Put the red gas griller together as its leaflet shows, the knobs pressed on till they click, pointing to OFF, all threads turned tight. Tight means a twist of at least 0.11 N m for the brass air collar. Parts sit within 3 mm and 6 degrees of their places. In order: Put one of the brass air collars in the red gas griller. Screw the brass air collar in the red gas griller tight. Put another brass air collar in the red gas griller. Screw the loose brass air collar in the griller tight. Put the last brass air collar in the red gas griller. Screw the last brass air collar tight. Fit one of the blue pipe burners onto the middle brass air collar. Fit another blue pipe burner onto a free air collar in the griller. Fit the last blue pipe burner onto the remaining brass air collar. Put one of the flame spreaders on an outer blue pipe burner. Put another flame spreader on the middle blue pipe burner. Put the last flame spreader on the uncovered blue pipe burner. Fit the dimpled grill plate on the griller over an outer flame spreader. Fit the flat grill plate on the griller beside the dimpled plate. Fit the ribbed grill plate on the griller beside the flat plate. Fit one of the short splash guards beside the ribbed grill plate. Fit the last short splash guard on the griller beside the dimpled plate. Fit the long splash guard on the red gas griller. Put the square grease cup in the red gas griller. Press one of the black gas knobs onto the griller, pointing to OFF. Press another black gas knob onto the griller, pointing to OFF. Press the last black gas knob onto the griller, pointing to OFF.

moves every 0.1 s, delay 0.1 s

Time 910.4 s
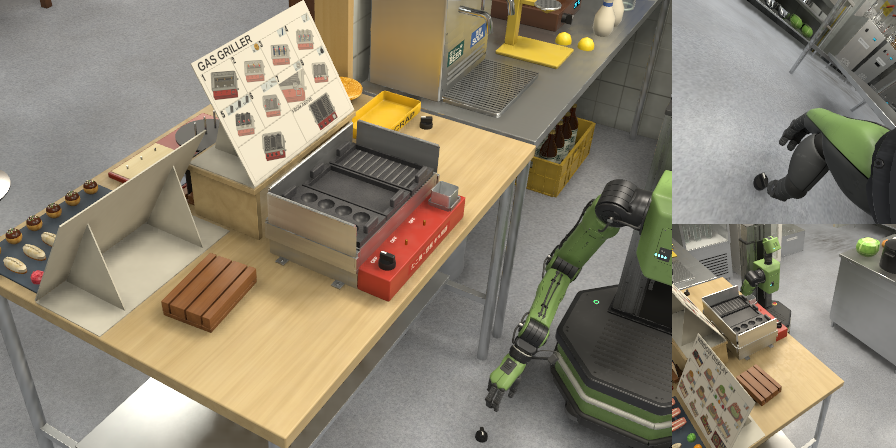C537 R618962652498600501422499437056t515511624i524582625m506583625r490540566e670904734

R500519500e499521500
R500515500e499520501
R500512500e499515501
R500509500e500510500
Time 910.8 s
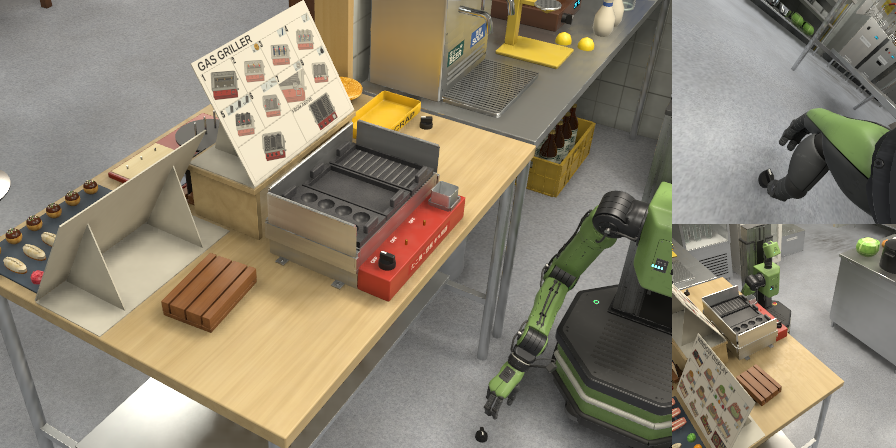C537 R618970653498600501422499437056t515511624i524582625m506583625r490540566e670913734

R500505500e500505500
hold
R500501500
hold
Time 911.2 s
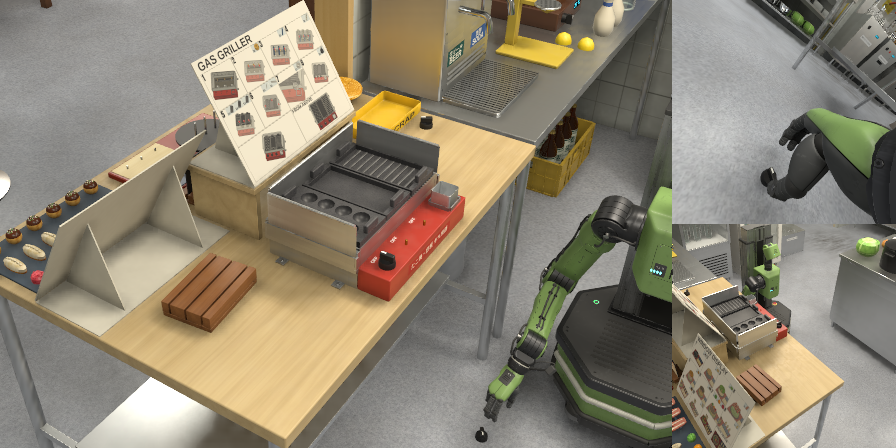C537 R618972652497600501422498437056t515511624i524582625m506583625r490540566e669916735

hold
hold
R491514502500502500500t500503500i500499500m500499500
R481528504500505499500t500508500i499497500m500497499r500500499
R477536505500506499500t500502500i500499500m500499500r500500501
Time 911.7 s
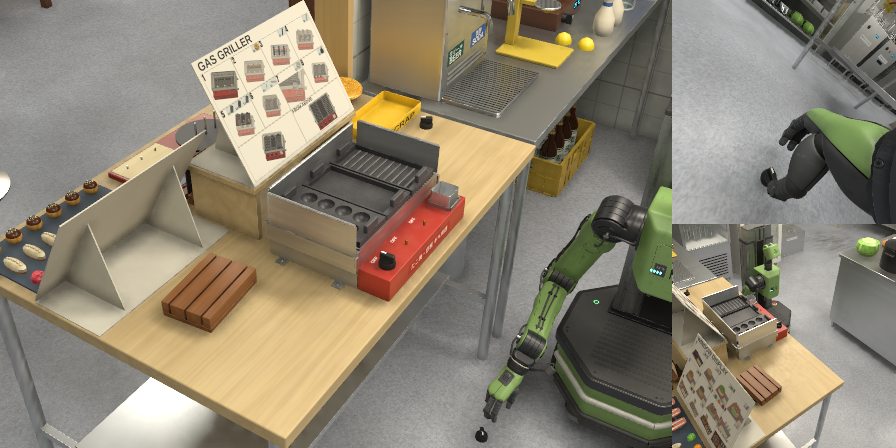C537 R617974653498600501422499438056t515512624i524582625m506582626r490540566e669916734

R478535505499505499500m500499500
R483532505499504499500r500500501
R488527503
R494517502
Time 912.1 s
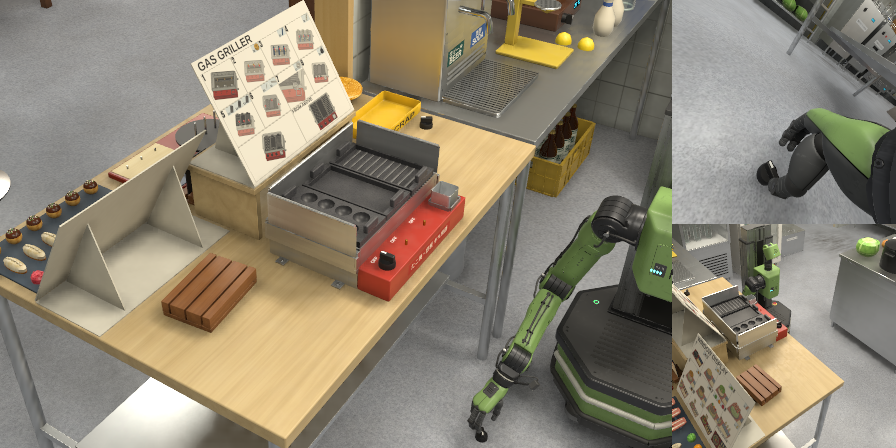C537 R609988654499600500418500443051t515514624i524581625m506581625r490540567e666917728

hold
hold
hold
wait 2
R502508500500499500500
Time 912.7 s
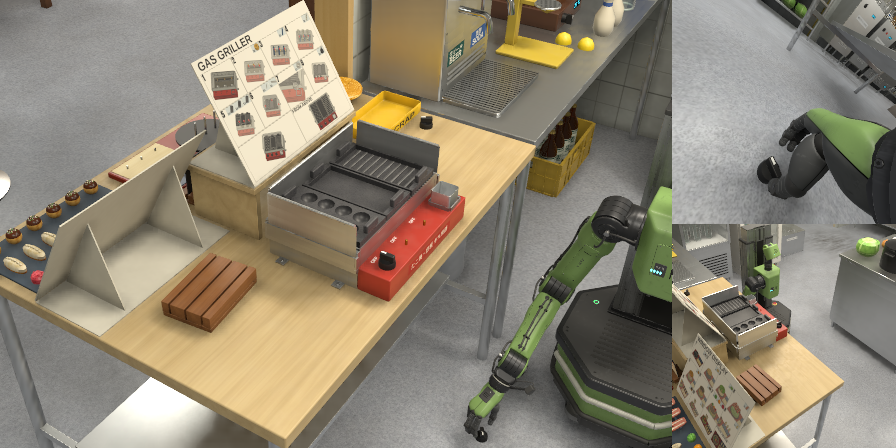C537 R607993655500600500417500444052t515514624i524581625m506581625r490540567e665918726

R503515500500498500500
R503517500500498500500
R502513500t500504500i500496500m500496500
R501509501500499500500t500512500i500488500m500488500
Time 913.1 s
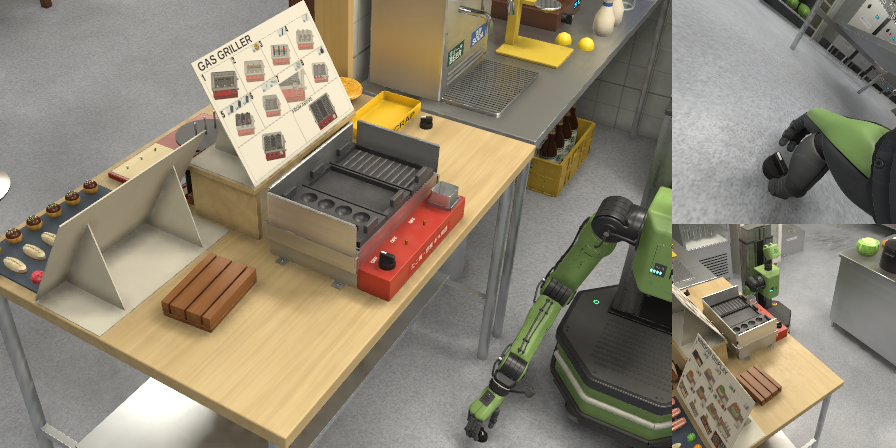C537 R608998655500600500418500442052t515514624i524581625m506581625r490540567e666918724

R500505501i500488500m500488500
R500502500t500510500i500488500m500489500
Rt500497500i500495500m500499500
Rt501503499i499498499m500498499r500500499
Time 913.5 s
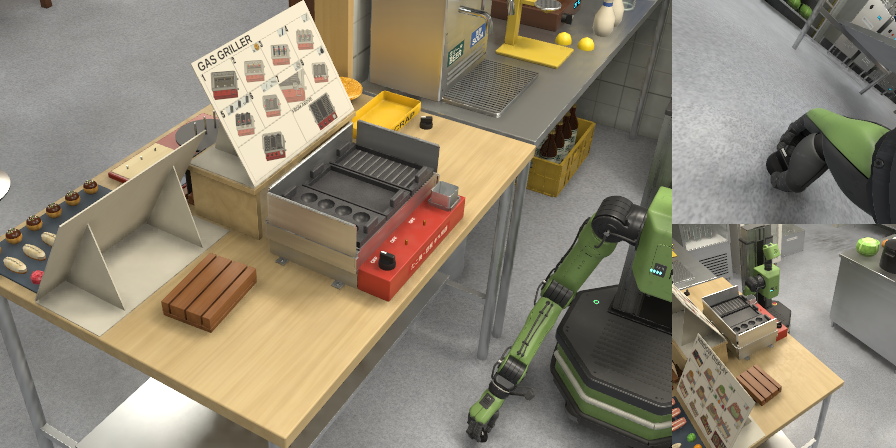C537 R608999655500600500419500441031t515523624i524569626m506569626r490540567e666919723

Rt502514496i499496498m500494497r500500497
Rt503524493i499492497m500490496
Rt502524493i499490497m500490496r500500497
R500498500t502523494i498489497m499488496r500500497
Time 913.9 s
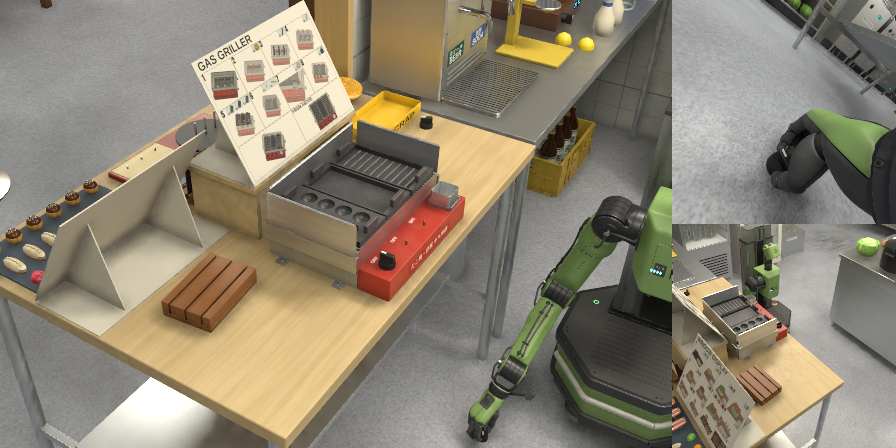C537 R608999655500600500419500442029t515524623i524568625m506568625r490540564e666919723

R501487499500501500500r500500497
R502473498r500500497
R506461496500501500500t502520494i499489498m500489497r500500497
R509455494500501500500t502518494i499491498m500491497
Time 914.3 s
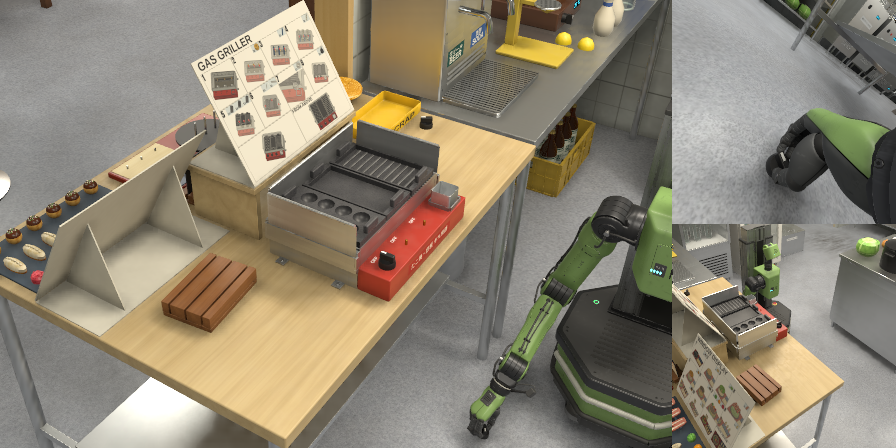C537 R609995655500600500418500442022t515528623i523565624m505565624r490540560e666918726

R512456493t502521493i499490497m500490496r500501497
R511464493i499491497m500491496
R507479495
Rm500490496r500501499
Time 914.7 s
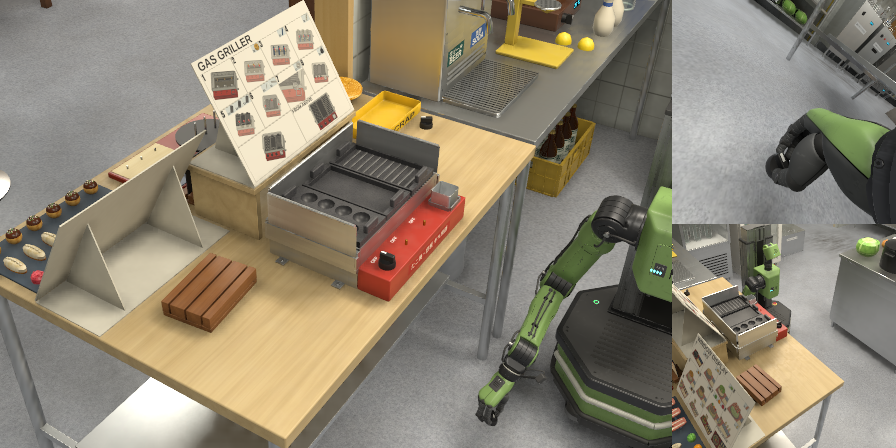C537 R612979653500600500418500443022t515528624i523563625m506565624r490541557e667916731

Rt502514496i499495499m500494498
Rr499502499
Rt502513497
hold
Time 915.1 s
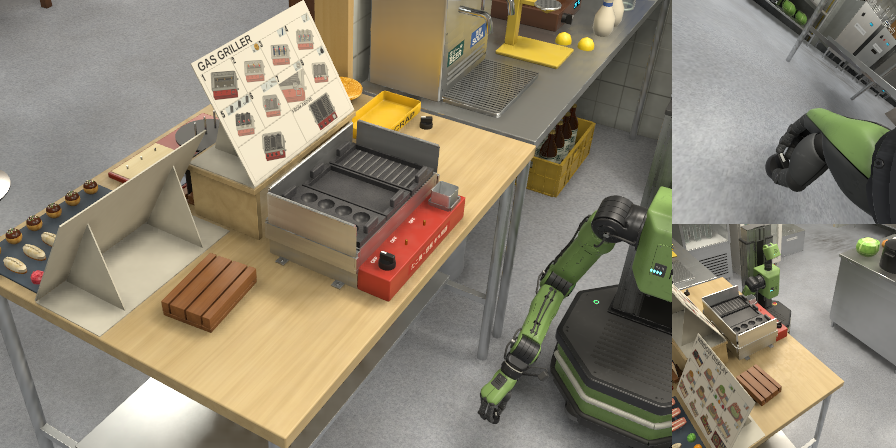C537 R613976652500600500418500443022t515527624i524564625m506565624r490543556e667916731

R500508500500499500500t501512497
R500524500500497500500m500495499
R500535500500496500500i499495499
R500536500500497500500m500495498
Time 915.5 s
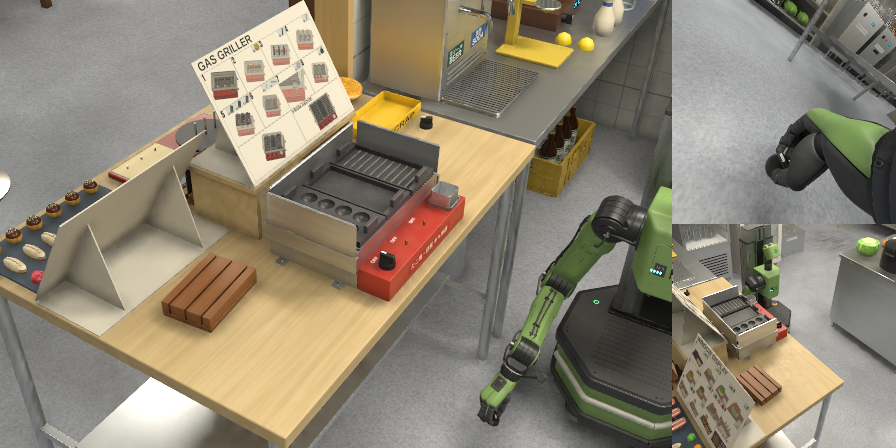C537 R613980652500600500419500442022t515527624i524564625m506565625r489544555e668917730

R500532500500497500500t501514496i499494498m500493497
R500529501t501515496i499493498
R500523501500498500500t501518495i499491497m500491497
R500515500t501516496i499492498m500492498
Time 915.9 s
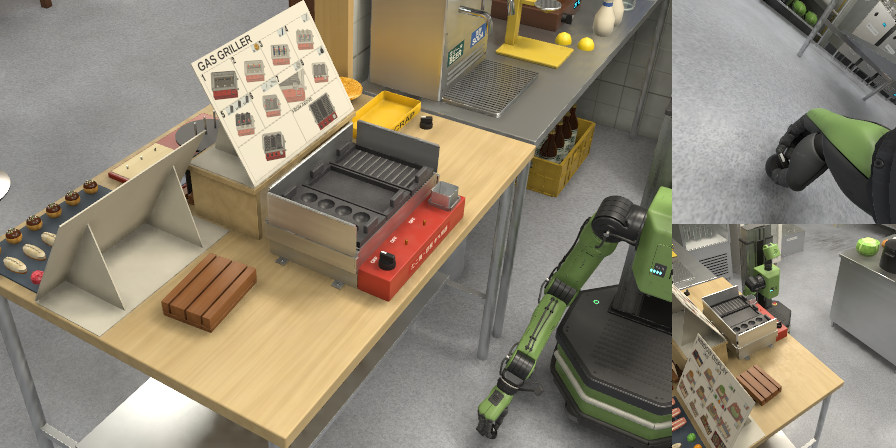C537 R613995652500600500421500438022t515527624i524563625m506565625r489544555e669919725

R500508500t501508498i499496499m500496499
Rt501500500i500501500m500501500
Rt501499500i500502500m500502500
Rt500497500i500504500m500503500
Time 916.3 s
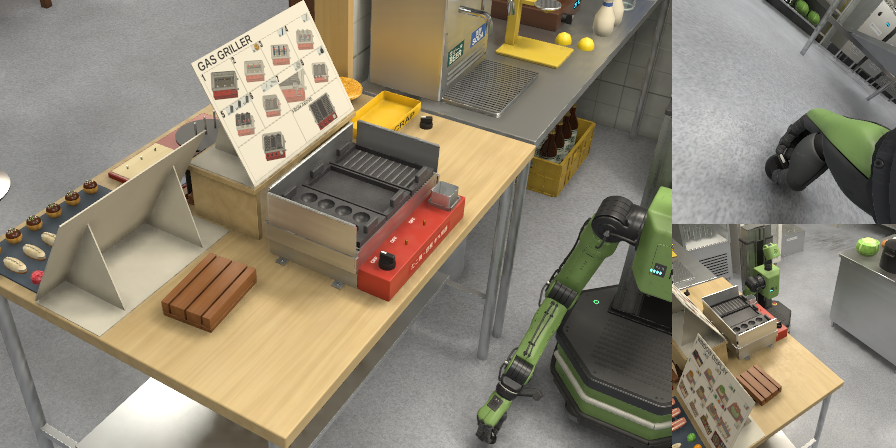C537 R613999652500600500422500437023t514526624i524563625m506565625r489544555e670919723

Rt500496500i500504500m500504500
Rt500492500i500509500m500508500r500499502
Rt500489500i500513500m500512500r501497506
Rm500510500r501497506
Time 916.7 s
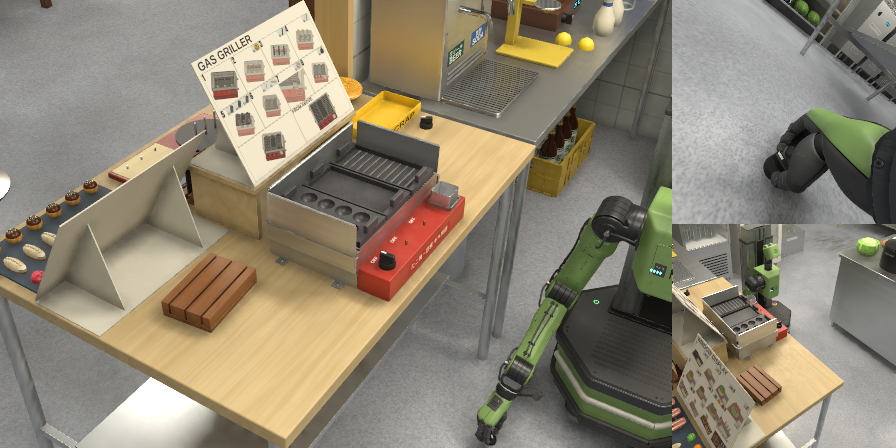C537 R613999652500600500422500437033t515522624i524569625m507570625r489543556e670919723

Rr500498506
Rr500500505
Rr500500504
hold
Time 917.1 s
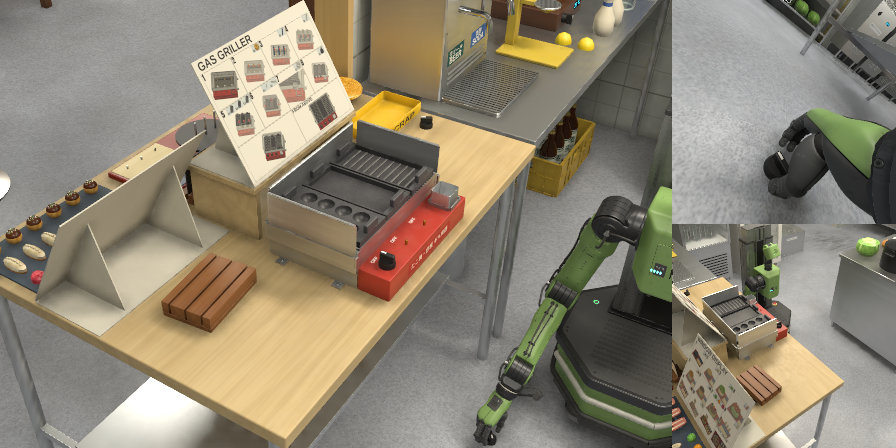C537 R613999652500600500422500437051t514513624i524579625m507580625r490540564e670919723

hold
hold
R501504501
R503507501500499500500t501505500i500496500m500496500
R503506500t501512500i500488500m500488500
